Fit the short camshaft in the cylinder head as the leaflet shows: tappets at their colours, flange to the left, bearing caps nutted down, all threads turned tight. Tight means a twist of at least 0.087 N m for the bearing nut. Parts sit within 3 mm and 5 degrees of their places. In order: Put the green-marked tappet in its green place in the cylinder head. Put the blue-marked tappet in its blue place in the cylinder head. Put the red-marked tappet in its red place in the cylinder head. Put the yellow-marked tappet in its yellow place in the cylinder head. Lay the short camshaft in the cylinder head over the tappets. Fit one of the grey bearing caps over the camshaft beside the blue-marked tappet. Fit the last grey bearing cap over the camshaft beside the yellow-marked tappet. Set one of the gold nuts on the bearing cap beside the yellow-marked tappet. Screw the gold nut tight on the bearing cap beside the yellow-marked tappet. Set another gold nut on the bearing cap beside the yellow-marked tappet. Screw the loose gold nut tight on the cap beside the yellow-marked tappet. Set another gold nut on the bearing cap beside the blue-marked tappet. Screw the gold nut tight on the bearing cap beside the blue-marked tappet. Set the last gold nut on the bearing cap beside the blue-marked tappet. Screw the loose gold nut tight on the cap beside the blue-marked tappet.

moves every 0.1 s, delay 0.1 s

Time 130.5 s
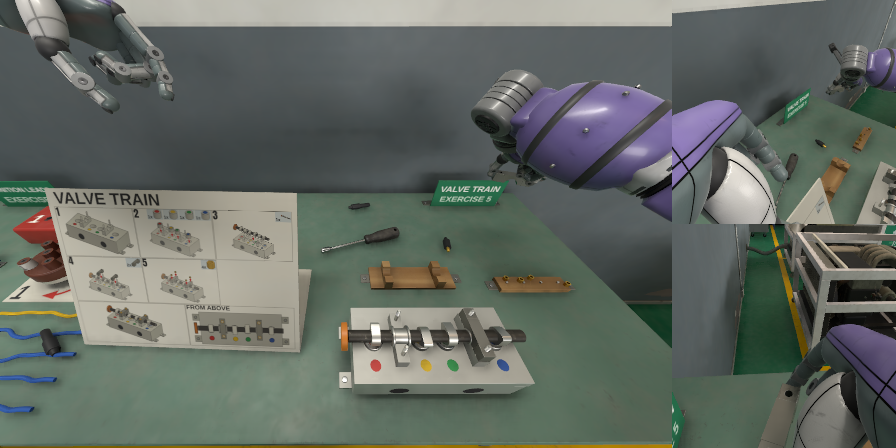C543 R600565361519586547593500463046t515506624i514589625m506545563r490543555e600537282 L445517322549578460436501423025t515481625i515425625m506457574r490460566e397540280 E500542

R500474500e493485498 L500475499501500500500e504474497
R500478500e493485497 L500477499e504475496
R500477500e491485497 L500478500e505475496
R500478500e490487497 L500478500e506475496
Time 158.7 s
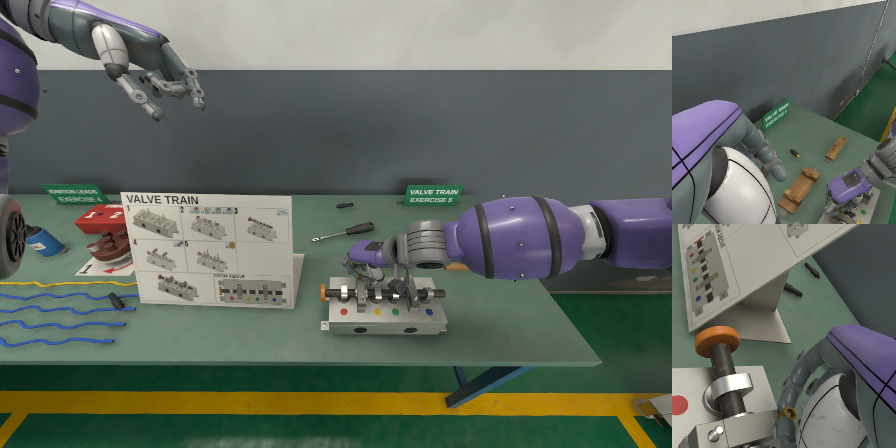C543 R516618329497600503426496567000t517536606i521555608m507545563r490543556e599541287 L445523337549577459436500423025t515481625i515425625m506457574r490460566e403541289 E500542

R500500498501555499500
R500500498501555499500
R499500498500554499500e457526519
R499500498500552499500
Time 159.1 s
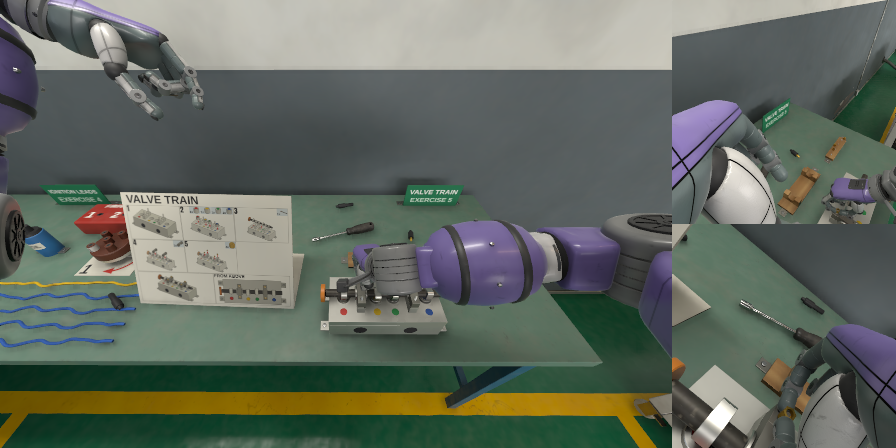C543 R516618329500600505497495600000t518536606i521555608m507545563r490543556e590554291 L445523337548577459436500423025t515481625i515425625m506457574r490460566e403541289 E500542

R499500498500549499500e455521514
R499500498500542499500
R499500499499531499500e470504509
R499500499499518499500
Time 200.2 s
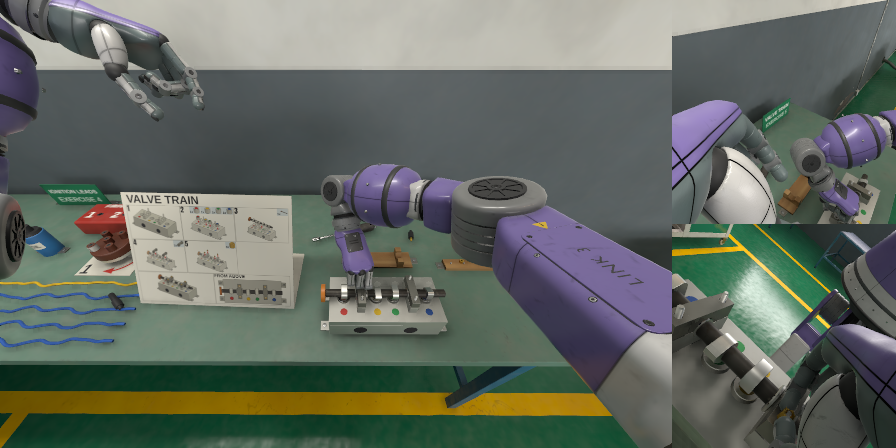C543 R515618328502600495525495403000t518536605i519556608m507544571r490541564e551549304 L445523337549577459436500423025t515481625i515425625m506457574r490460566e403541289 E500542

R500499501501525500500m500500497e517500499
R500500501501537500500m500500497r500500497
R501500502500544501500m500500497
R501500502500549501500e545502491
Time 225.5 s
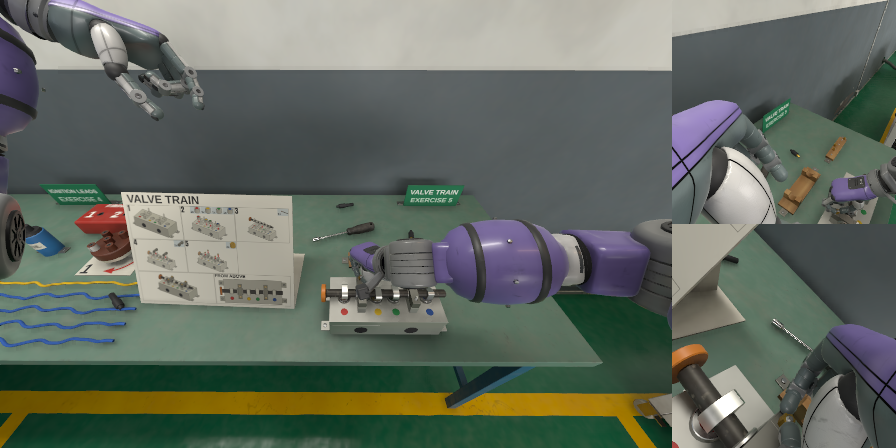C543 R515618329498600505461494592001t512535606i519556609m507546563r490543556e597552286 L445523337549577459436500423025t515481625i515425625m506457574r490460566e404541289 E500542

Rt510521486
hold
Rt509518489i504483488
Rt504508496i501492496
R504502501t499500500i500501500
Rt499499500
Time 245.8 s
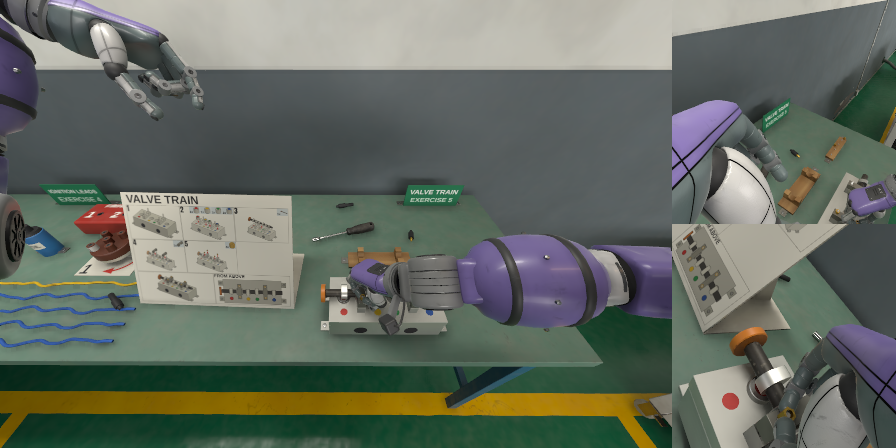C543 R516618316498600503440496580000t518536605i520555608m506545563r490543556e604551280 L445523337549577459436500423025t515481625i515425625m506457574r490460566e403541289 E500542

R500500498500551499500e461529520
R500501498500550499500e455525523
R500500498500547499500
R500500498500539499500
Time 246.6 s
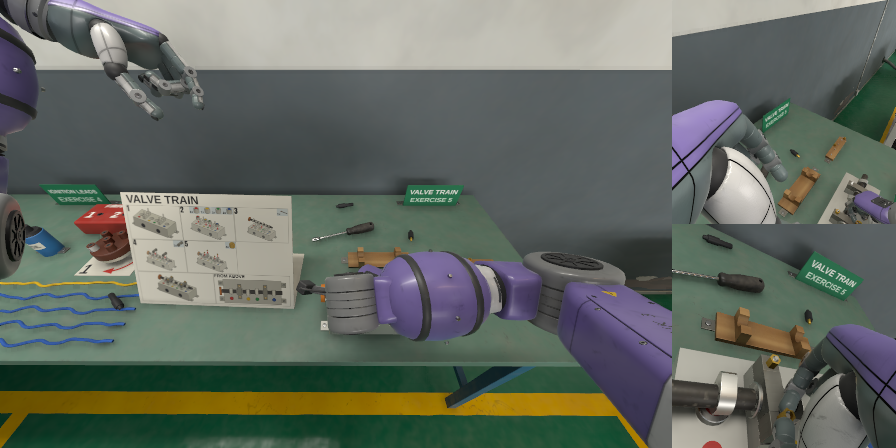C543 R516618315502600505550495586000t518535606i520555608m506545563r490543556e578570291 L445523337548577459436500423025t515481625i515425625m506457574r490460566e403541289 E500542

R500500499499500500500
hold
Rt502508497i501493496
R499500500500498500500t501503499i500497499
R499500500500496500500t500499500i499500500
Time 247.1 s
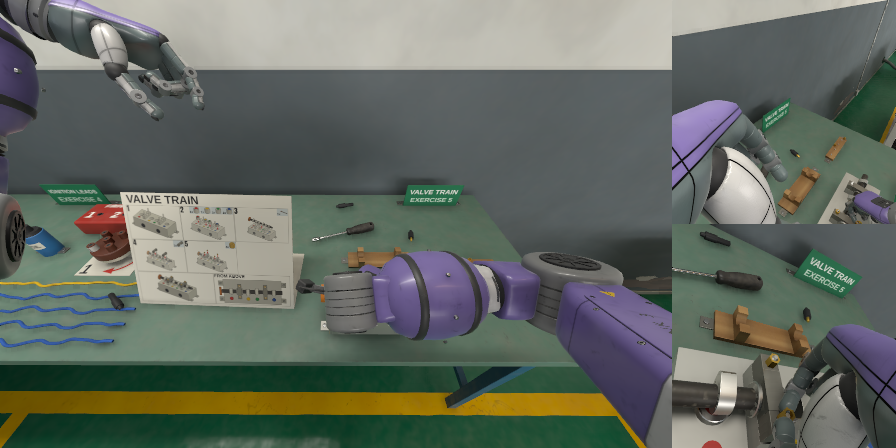C543 R516618315502600504551495586000t518536606i520555608m506545563r490543556e577570291 L445523337549577459436500423025t515481625i515425625m506457574r490460566e403541289 E500542

R500500500500490500500i500501500
R500500500500482500500t500498500i500501499
R500500501500471500500t500497500i500502499
R500500501500461500500t500495501i500504499m500500501e536475491
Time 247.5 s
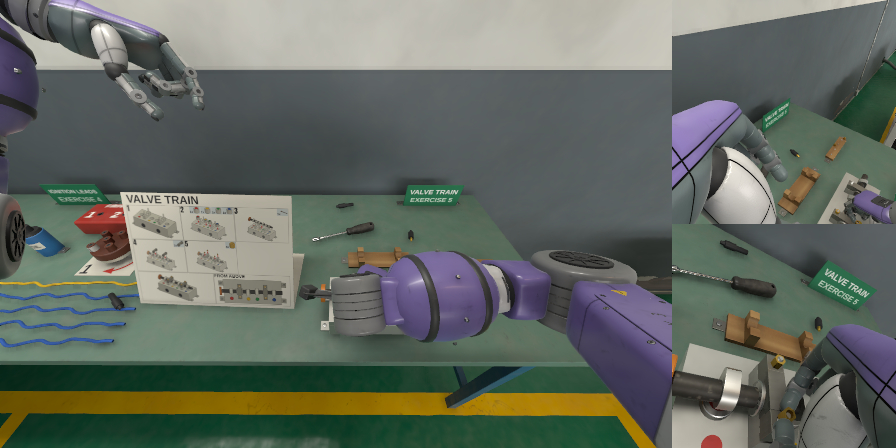C543 R516618315502600504542495591001t518534606i519557609m506545563r490543556e581568290 L445523337549577459436500423025t515481625i515425625m506457574r490460566e403541289 E500542

R501500501500455500500t500495500i499508499m500499505r500498505
R501499501500452500500t500498500i499506500m500500506r500499505
R500499501500451501500i499503500m500500506r500499505e537470481
R499499501499449501500m500500506r500499505
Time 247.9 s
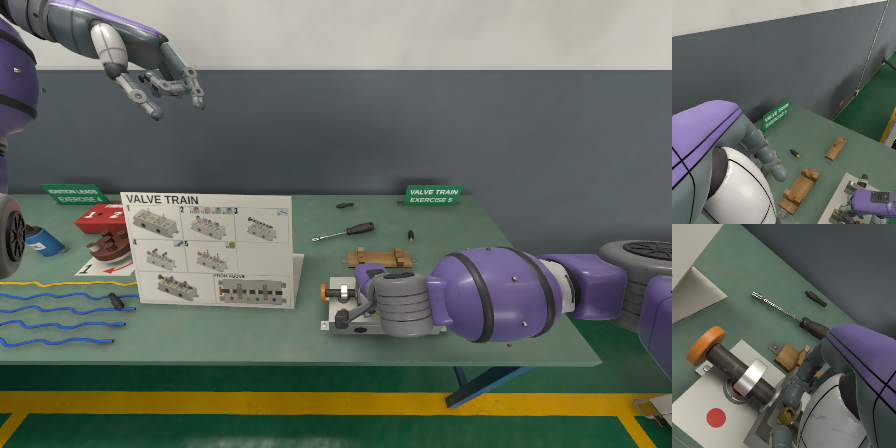C543 R516618316500600505480495598010t518529606i518564608m506544567r490541560e596558285 L445523337549577459436500423025t515481625i515425625m506457574r490460566e403541289 E500542

R499500501499449501500m500499505r500499505
R499500501499450501500r500499504e506459503
R500499502500459501500m500500502
R499498503500472501500
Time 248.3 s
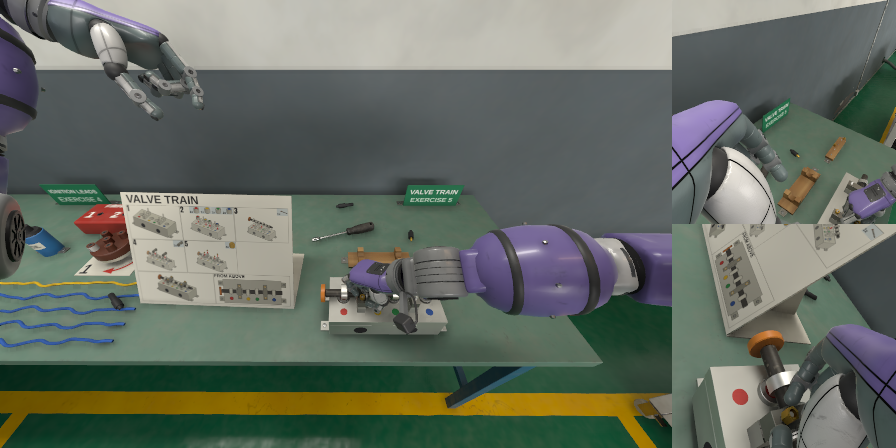C543 R515618315498600502420497560009t518529606i518564608m506543573r490540565e604544282 L445523337549577459436500423025t515481625i515425625m506457574r490460566e403541289 E500542

R499500501499478501500
R500499501500480500500e483471515
R501499503501481500500e491489508
R500501501500478500500e501519499
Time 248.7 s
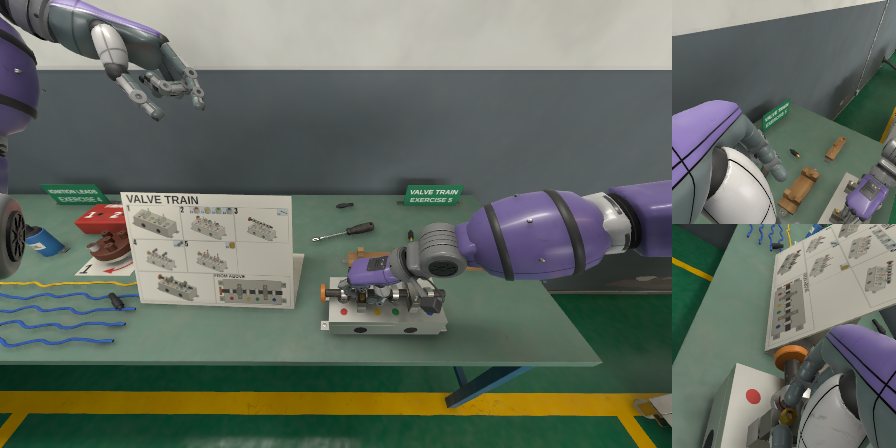C543 R515618316496600502404496529009t518529606i518564608m506543574r490540566e599530288 L445523337549577459436500423025t515481625i515425625m506457574r490460566e403541289 E500542

R499500499499472500500e504536496
R499499498499467500500
R499500499500463500500
R498499500500456501500
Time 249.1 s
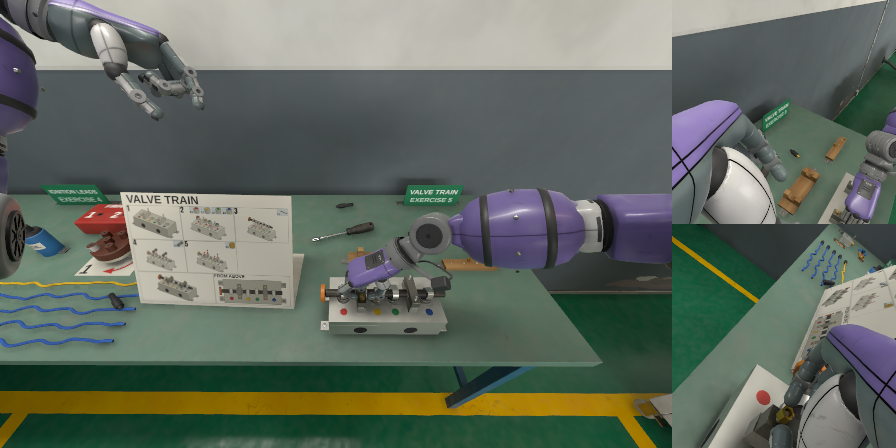C543 R515618316496600499400496492009t518529606i518564608m506543574r490540566e598540287 L445523337548577459436500423025t515481625i515425625m506457574r490460566e403541289 E500542

R498500499500452501500e466512521
R498501499500450500500
R499500499500450500500
R500501498500449499500e454502521
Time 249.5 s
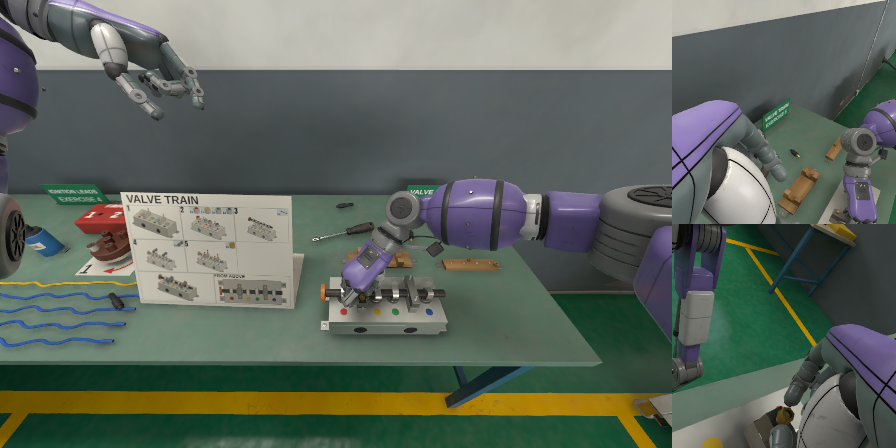C543 R514618316496600497425495434009t518529606i518564608m506543574r490540566e587546295 L445523337548577459436500423025t515481625i515425625m506457574r490460566e403541289 E500542

R500500499501450499500
R500500499501450499500e456496515
R500501499501451499500e459492513
R501501500501452499500
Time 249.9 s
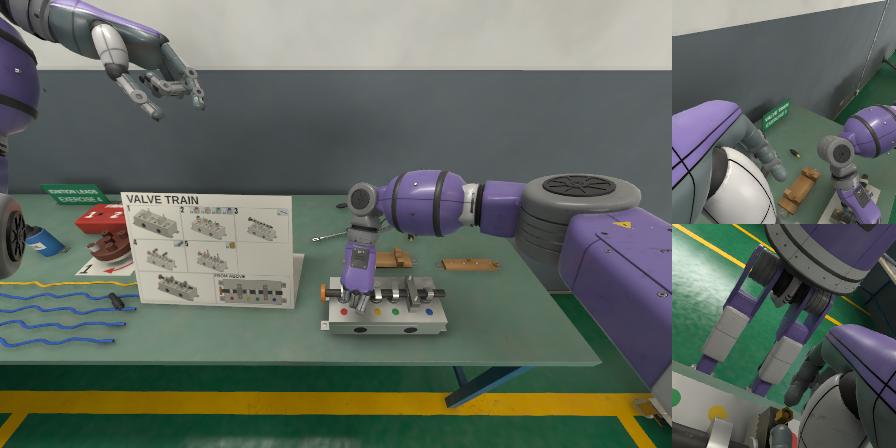C543 R514618315498600495487495401009t518529606i518564608m506543574r490540566e569546302 L445523337548577459436500423025t515481625i515425625m506457574r490460566e403541289 E500542

R502501500501459499500e471492506
R501500500500469499500
R501500500500480499500
hold
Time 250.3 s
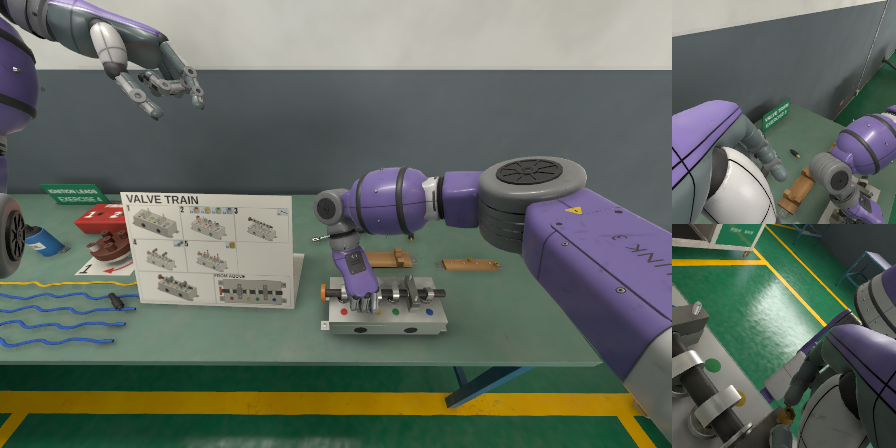C543 R515618315502600496542495410009t518529606i518564608m506543574r490540566e557543305 L445523337549577459436500423025t515481625i515425625m506457574r490460566e403541289 E500542

hold
R500500500
Rt499505500i500495500
hold
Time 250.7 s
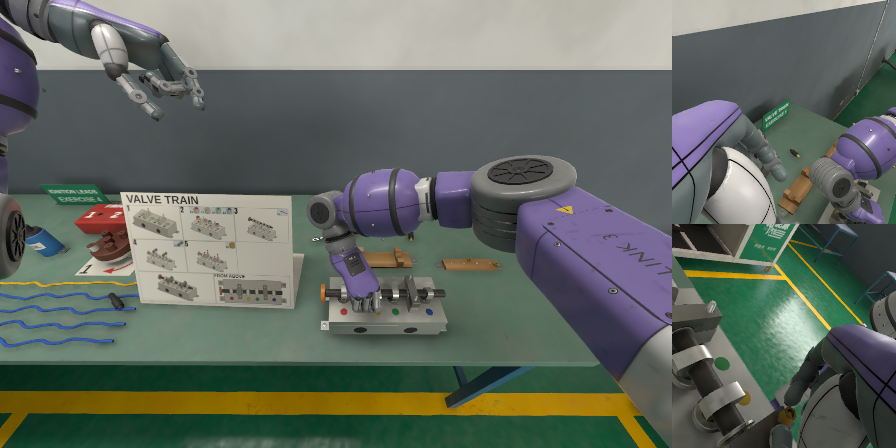C543 R515618315503600496549495413009t518529606i518564608m506543574r490540566e556543305 L445523337549577459436500423025t515481625i515425625m506457574r490460566e403541289 E500542

Rt500504500i501495500
Ri501495500
Rt501501500i501495500
Rt500502500i500495500
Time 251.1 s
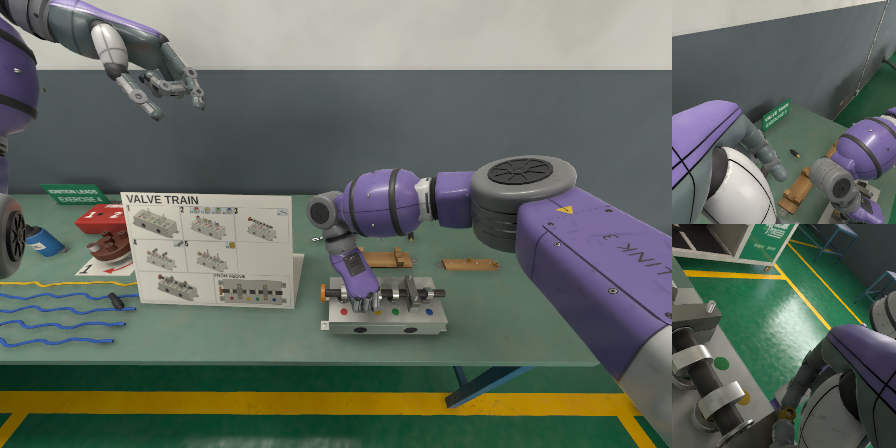C543 R515618315503600496549495413001t518534606i519558608m506543574r490540566e556543305 L445523337549577459436500423025t515481625i515425625m506457574r490460566e403541289 E500542

Rt500503500i500501500
Rt500500499i500498498
Rt501504497i501494496m500500498r500500498
Rt501507496i502490495m500500497r500500497
R500500500500505500500t501507496m500500497
R499500501500514500500t501508496i502491495m500500497r500500497
R499500502500527500500m500500497r500500497e515502498
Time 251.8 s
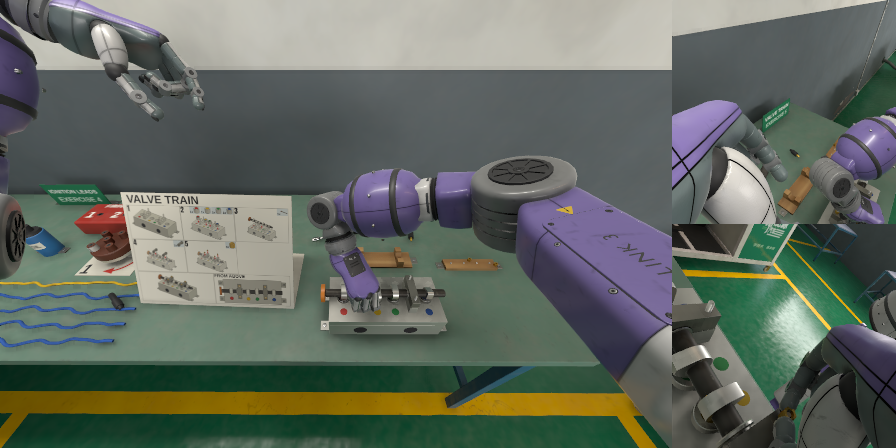C543 R515618315503600496549495413000t518536605i519556607m506544572r490540564e556543305 L445523337549577459436500423025t515481625i515425625m506457574r490460566e403541289 E500542

R500500502501538501500m500500497
R500500502501546500500m500500497r500500497
R500499502500548500500m500500497e537502491
R500500502499550501500i500491495m500500497r500501497
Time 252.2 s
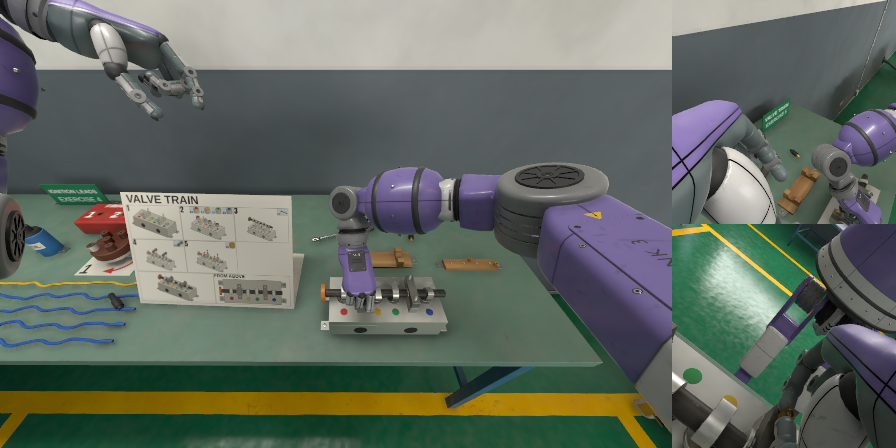C543 R515618315501600496510496401000t517536605i521556608m506544568r490540561e565545303 L445523337549577459436500423025t515481625i515425625m506457574r490460566e403541289 E500542

R500500502500551501500e545498484
R501500502500551500500m500501497r500501498
R501499502500551500500
R501500501500550501500e541492477
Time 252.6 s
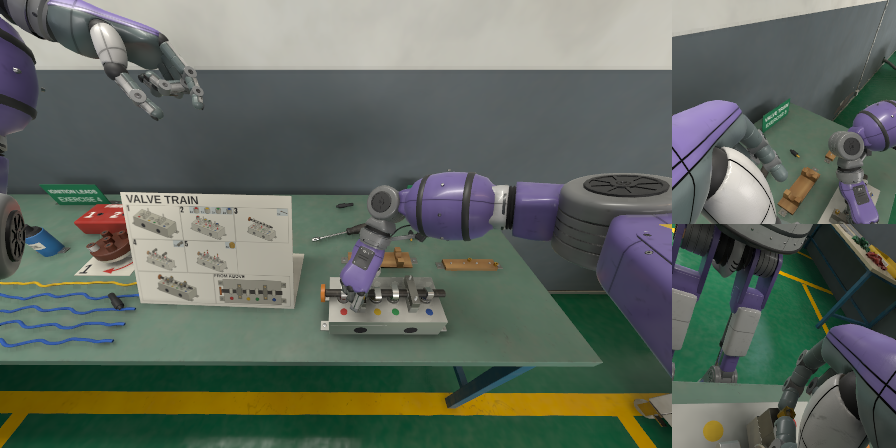C543 R514618315498600497436496424000t517536605i521556607m506544564r490541557e582544297 L445523337549577459436500423025t515481625i515425625m506457574r490460566e403541289 E500542

R502500501500550501500r499501499
R502499501500546501500
R501500501500537501500e518482489
R501500501501531500500
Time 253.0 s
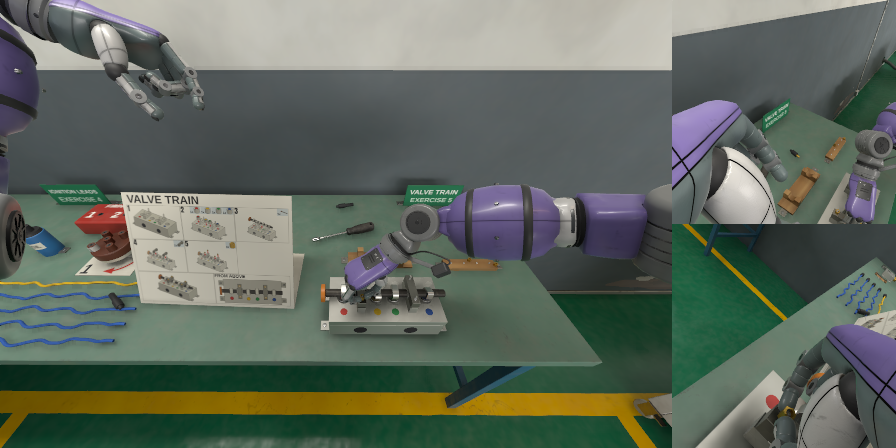C543 R515618316496600499402496481000t517536605i521555608m506545563r489542556e597541289 L445523337549577459436500423025t515481625i515425625m506457574r490460566e403541289 E500542

R501500501501528500500
R501499500500525500500e499478500
R501500499499522501500e507499494
R500500499499520501500e515523487
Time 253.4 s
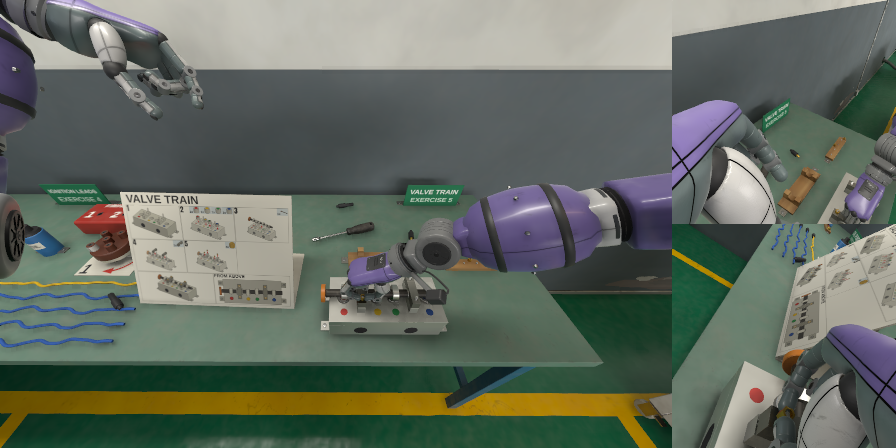C543 R515618316496600502402496518000t518536605i521555607m506545563r489542556e598530288 L445523337549577459436500423025t515481625i515425625m506457574r490460566e403540289 E500542

R501500499500521500500
R501500499500524500500t503508496r500501500
R501501499500534499500
R501500499500544499500
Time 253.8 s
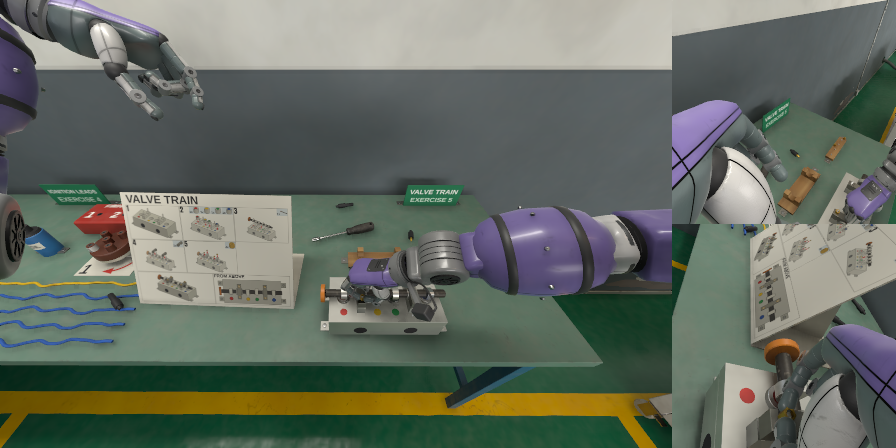C543 R515618316496600502413496550000t517536605i520555607m506545563r489543556e604541283 L445523337549577459436500423025t515481625i515425625m506457574r490460566e403541289 E500542

R501500499501550500500e489537500
R501500499501552500500
R501500499501551500500
R500500498501552499500e459529521
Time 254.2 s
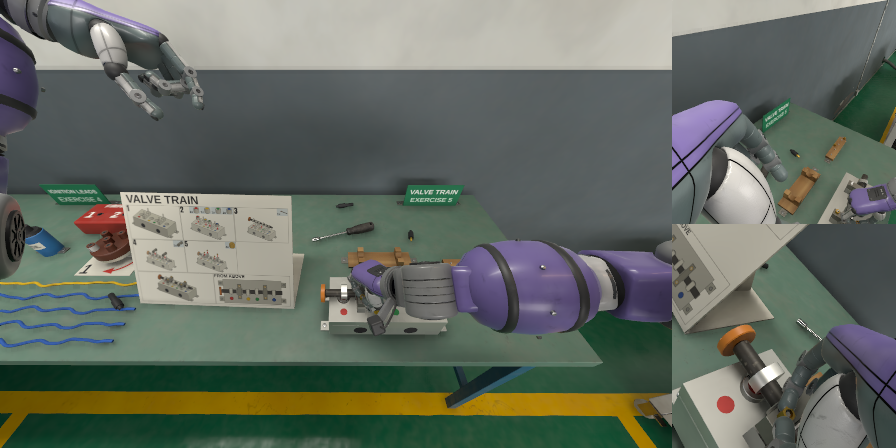C543 R516618316498600504461496592000t518536605i520555607m506545563r489543556e601555282 L445523337549577459436500423025t515481625i515425625m506457574r490460566e403541289 E500542

R499500498500549499500e454523523
R499500498500545499500
R499500499500536499500
R499499499500526499500
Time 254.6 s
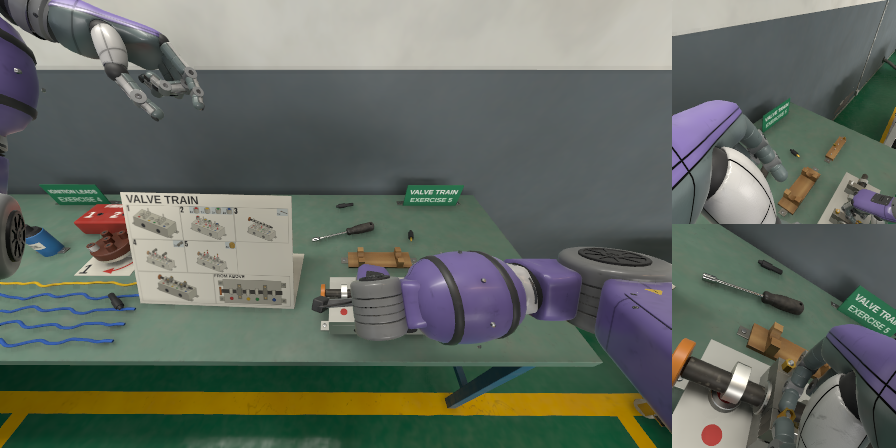C543 R516618315500600505529495596000t518535606i520555607m506545563r489543556e584566289 L445523337548577459436500423025t515481625i515425625m506457574r490460566e403541289 E500542

R499500499499514499500
hold
hold
R499499500500498499500t502506497i500494497
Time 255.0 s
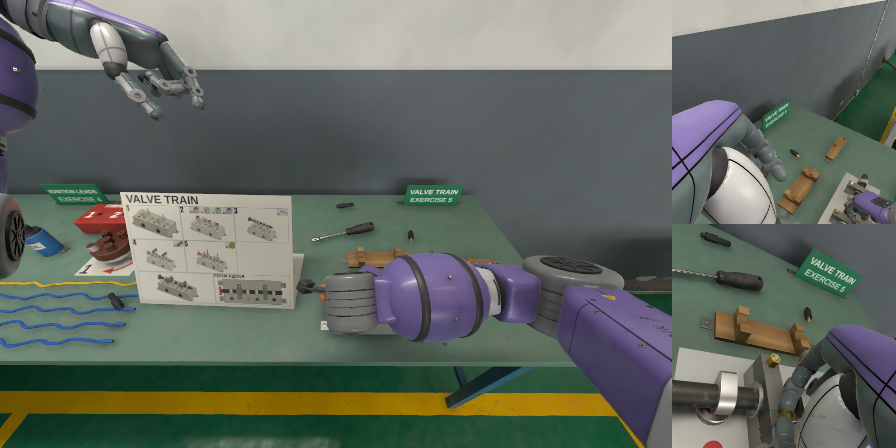C543 R516618315502600504551495586000t518535606i520555607m506545563r489543556e578571290 L445523337549577459436500423025t515481625i515425625m506457574r490460566e403541289 E500542

R499499500500495499500t501502499i500498499e503493502
R500499500500488500500t500499500i500501500
R500499500500480500500t500498500
R500500501500469500500t500498500i500501499
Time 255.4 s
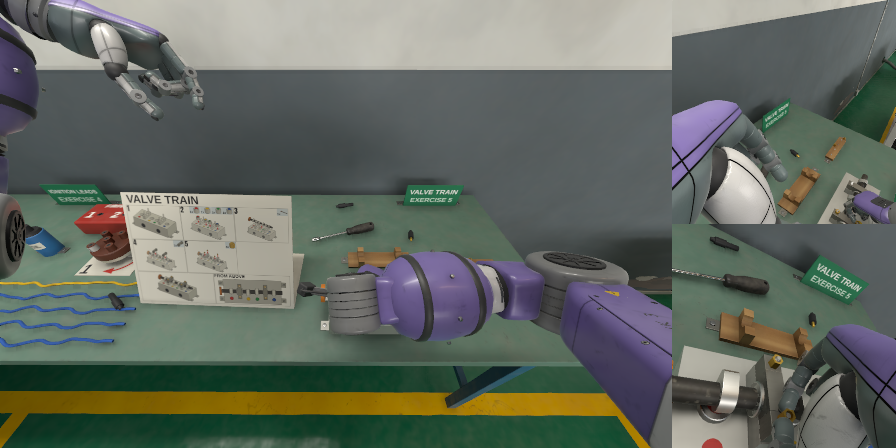C543 R516618315502600505544495590001t518535606i520556608m506545563r489543556e579569290 L445523337549577459436500423025t515481625i515425625m506457574r490460566e403541289 E500542

R500500501500460500500t500497499i500502499e537475491
R500500501499454500500t500495500i500507499m500499502r500499502
R500500500499451500500t499496500i498507500m500499506r501498506
R500499501500450501500t499499501m500498507r501497507e536469481
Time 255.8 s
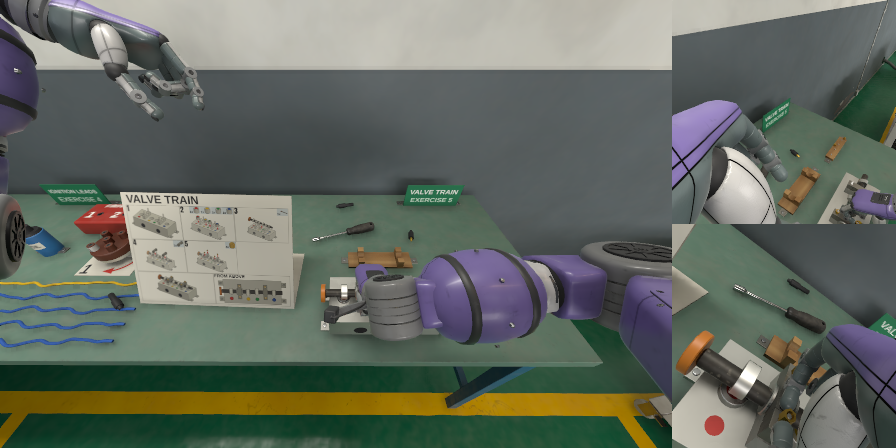C543 R516618315500600505493495600006t518531605i520559607m506544563r489543556e593560287 L445523337549577459436500423025t515481625i515425625m506457574r490460566e403541289 E500542

R500500501500449501500m500499507r500498506
R500500501499450501500m500500505r500499504
R499500500499452501500i499500500m500501504r500500503e503459505
R499499502500462501500
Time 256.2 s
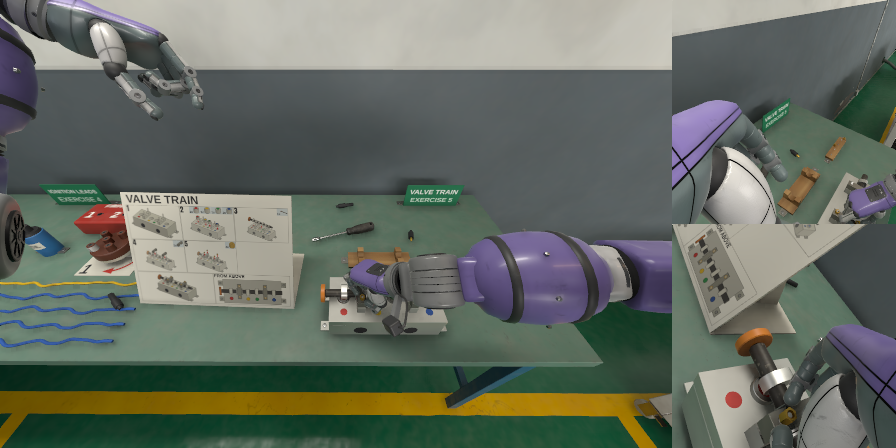C543 R515618315498600503429496571009t517530606i518564607m506543572r490540564e604547281 L445523337549577459436500423025t515481625i515425625m506457574r490460566e403541289 E500542

R500498503500474501500
R500500501499480500500
R501499501500481500500e485475513
R500500502500481500500e494497505
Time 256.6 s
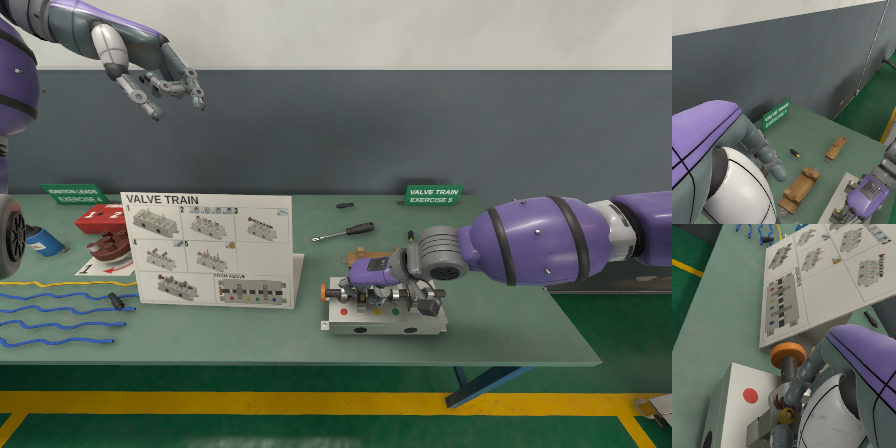C543 R515618316496600501406495534009t517530606i518564607m506543574r490540566e600532287 L445523337549577459436500423025t515481625i515425625m506457574r490460566e403541289 E500542

R499501501500476500500e503525498
R499500499500471500500
R500500498499467500500
R499499499500461500500
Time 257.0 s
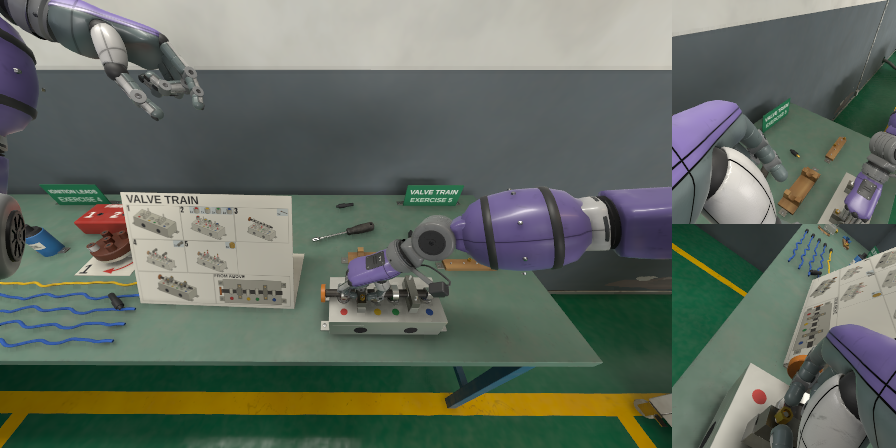C543 R515618316496600500400496502009t517530606i518564607m506543574r490540566e599537287 L445523337549577459436500423025t515481625i515425625m506457574r490460566e403541289 E500542

R498500499500455500500
R498501499500451500500
R498500500500450500500e460507523
R499500499500449500500
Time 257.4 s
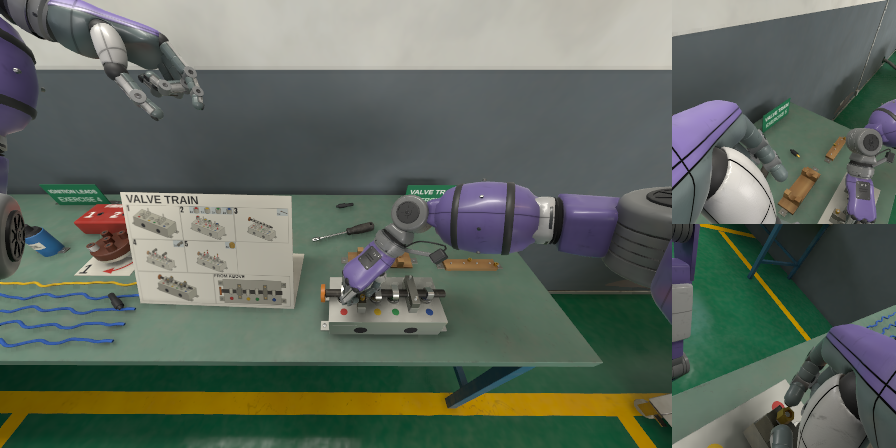C543 R515618316496600498417496445009t517530606i518564607m506543574r490540566e590545293 L445523337548577459436500423025t515481625i515425625m506457574r490460566e403541289 E500542

R499500499500449500500e454500520
R500500499500450499500
R501500499501450499500e456495514
R501501499501451499500e459491512
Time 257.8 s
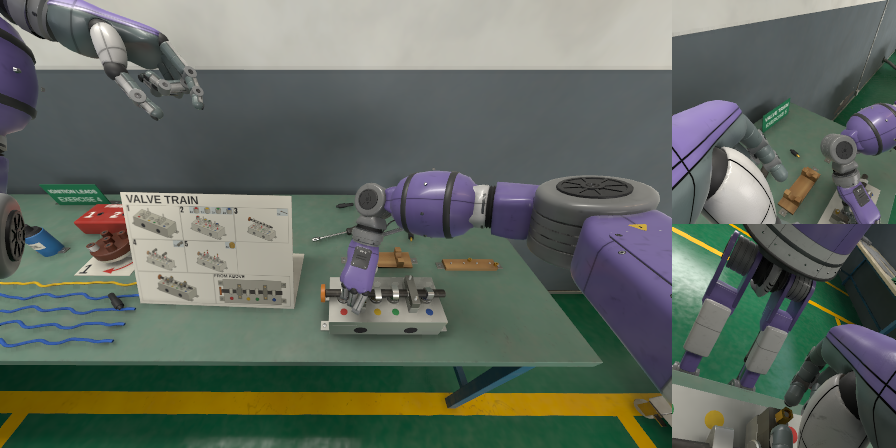C543 R514617315498600495473495404009t517530606i518564607m506543574r490540566e572546301 L445523337548577459436500423025t515481625i515425625m506457574r490460566e403541289 E500542

R501501500501453499500
R501501500501461499500
R501501499500470499500e482494503
R501500500500483499500
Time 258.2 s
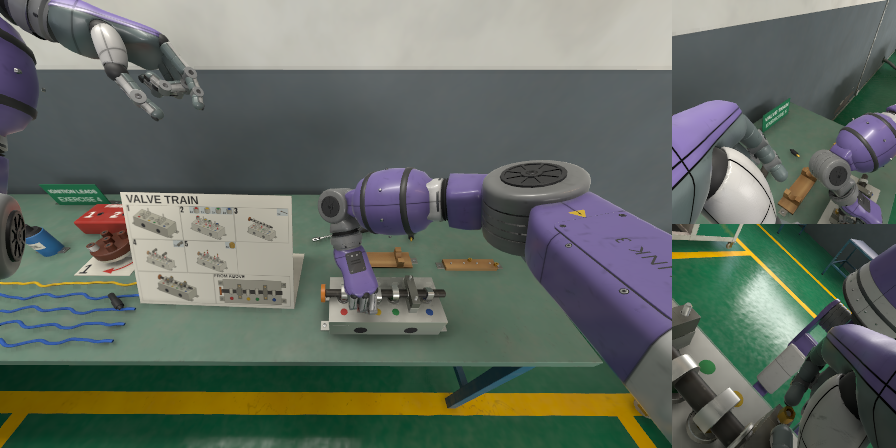C543 R515618315501600495536495407009t517530606i518564607m506543574r490540566e559544305 L445523337549577459436500423025t515481625i515425625m506457574r490460566e403541289 E500542

R500500500
R500500500501499500500
hold
hold
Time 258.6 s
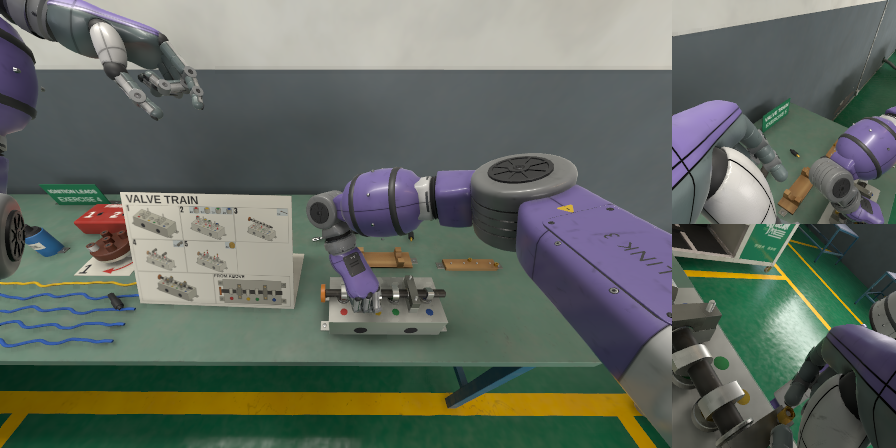C543 R515618314503600496550495413009t517530606i518564607m506543574r490540566e556543305 L445523337549577459436500423025t515481625i515425625m506457574r490460566e403541289 E500542

Rt500502500i500499500
Rt500505500i500495500
hold
Ri501495500
Ri501495500
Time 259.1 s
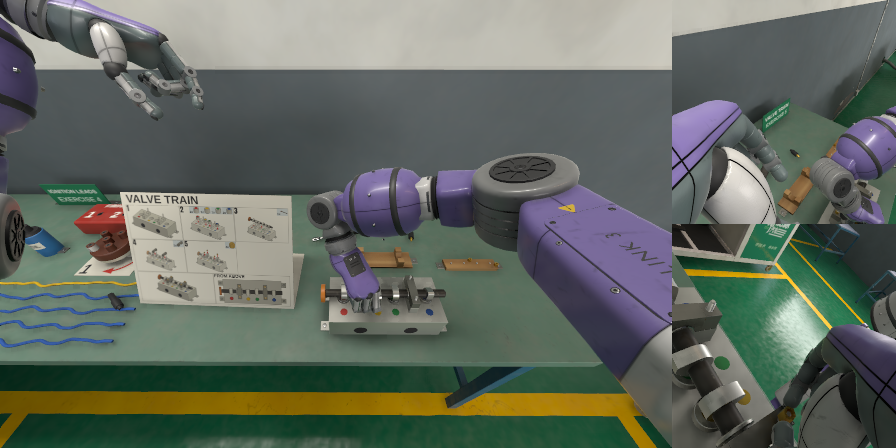C543 R515618314502600496549496413004t517533606i518561608m506543574r490540566e556542305 L445523337549577459436500423025t515481625i515425625m506457574r490460566e403541289 E500542

Rt500501500i501495500
Rt500502500i500498500
Rt500499499i500499499
Rt501503497i501496497m500500498r500500498
Rt501506496i501492496m500500497r500500497
R500500501500501500500t501508496i501492495m500500497
